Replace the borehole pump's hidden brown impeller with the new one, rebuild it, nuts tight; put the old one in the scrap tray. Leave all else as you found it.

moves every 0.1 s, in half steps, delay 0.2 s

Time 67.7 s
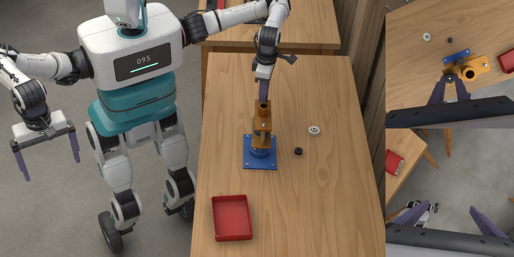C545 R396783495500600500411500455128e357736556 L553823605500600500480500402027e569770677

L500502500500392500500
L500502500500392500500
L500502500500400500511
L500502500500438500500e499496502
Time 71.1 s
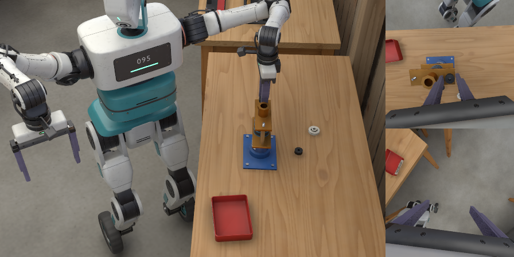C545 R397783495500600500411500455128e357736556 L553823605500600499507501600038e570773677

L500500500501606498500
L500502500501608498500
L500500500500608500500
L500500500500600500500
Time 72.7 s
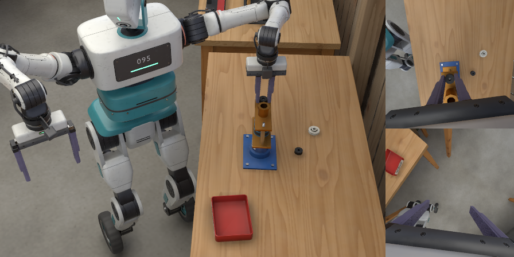C545 R397783495500600500411500455128e357737556 L553823605500600500600500500029e570773676

L500500500499396502500
L500500500500394500500e499492504
L500500500500394500500
L500500500499392502500
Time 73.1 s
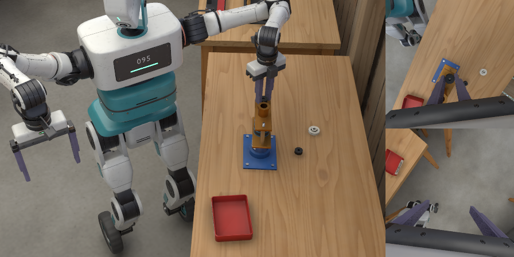C545 R396783495500600500411500455128e357737556 L553823605500600500580500559029e570773676

L500500500499392502500
L500500500500392500500
L500500500500392500500e499494504
L500500500498392499500
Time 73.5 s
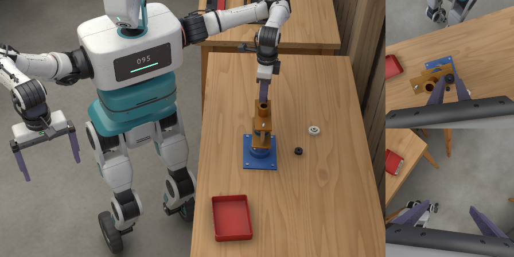C545 R397783495500600500411500455128e357736556 L552823605500600500512500599029e570772676

L500500500498392499500
L500502500500394500500
L500502500500394500500
L500502500498392499500e498494506
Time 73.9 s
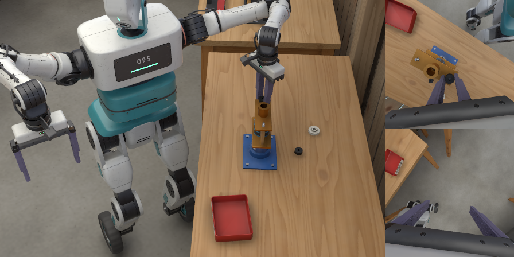C545 R397783495500600500411500455128e357737556 L552823605500600500436500577029e569772677

L500502500498392499500
L500502500500392500500
L500502500500392500500
L500502500500392500500
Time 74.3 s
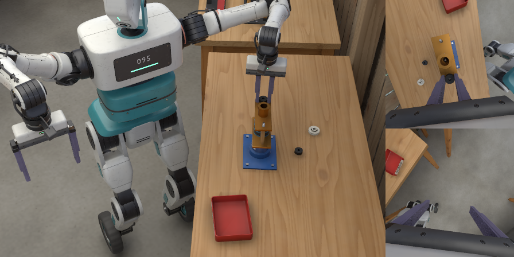C545 R397783495500600500411500455128e357737556 L553823605500600500400500506029e569771677

L500502500500392500500e499494504
L500502500500394500500
L500502500500394500500
L500502500500392500500
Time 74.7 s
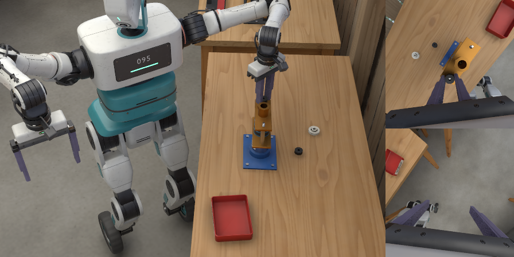C545 R396783495500600500411500455128e357737556 L553823605500600500427500431029e569770677

L500502500500392500500e498494499
L500502500500392500500
L500502500500392500500
L500502500500392500500
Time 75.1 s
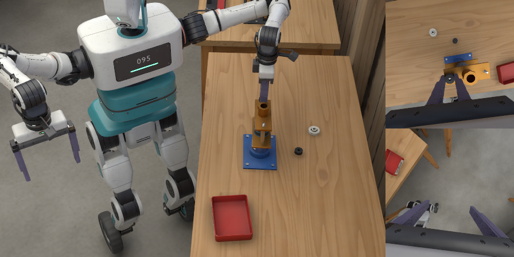C545 R396783495500600500411500455128e357736556 L553823605500600500500500400029e569770677

L500502500500392500500e498494499
L500502500500400500510
L500502500500438500500
hold
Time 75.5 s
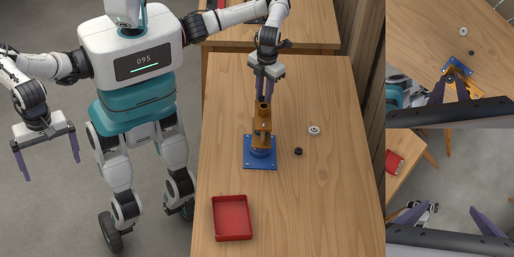C545 R396783495500600500411500455128e357736556 L553823605500600500573500431029e569769677

hold
L500502500500500500500
hold
hold
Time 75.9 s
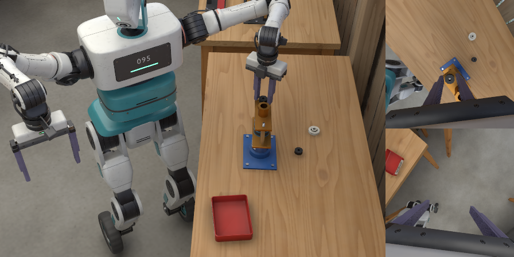C545 R397783495500600500411500455128e357736556 L553823605500600500584500445039e569769677

hold
L500500500500546500500
L500500500500592500500
L500500500500606500500e499498502
L500500500500606500500
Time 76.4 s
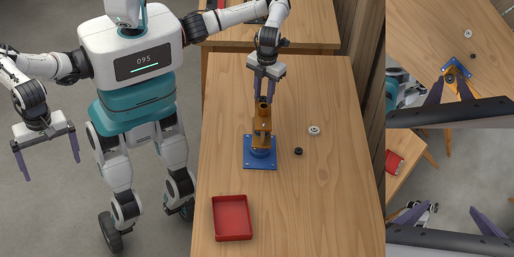C545 R397783495500600500411500455128e357736556 L553823605500600500569500427039e569769677

L501500498500608500500
L500500500500608500500
L500500500500608500500
L500500500500608500500e500500500
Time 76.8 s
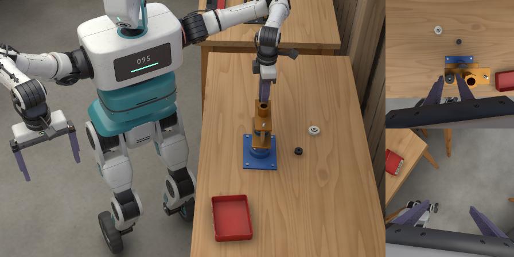C545 R397783495500600500411500455128e357737556 L553823605500600500494500400039e569770677

L500500500500606500500
L500500500498606499500
L500502500500608500500
L500500500500608500500e500498500
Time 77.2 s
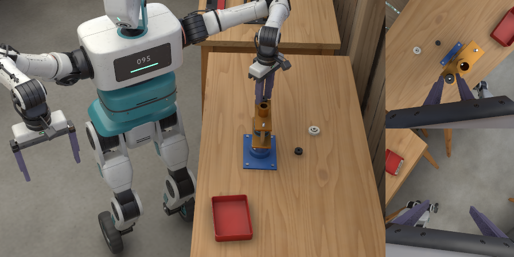C545 R396783495500600500411500455128e357737556 L553823605500600500424500435039e569770677

L500500500500606500500
L500500500500606500500
L500500500500608500500
L500500500500608500500
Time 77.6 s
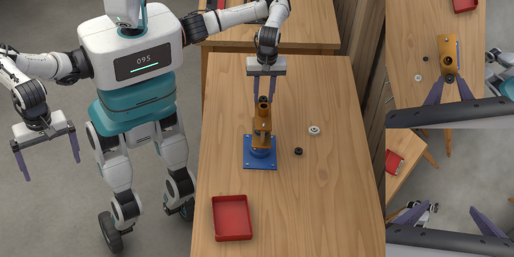C545 R397783495500600500411500455128e357736556 L552823605500600500401500511039e569771677

L500500500500608500500e499498502
L500500500500608500500
L500498500500606500500
L500500500500606500500
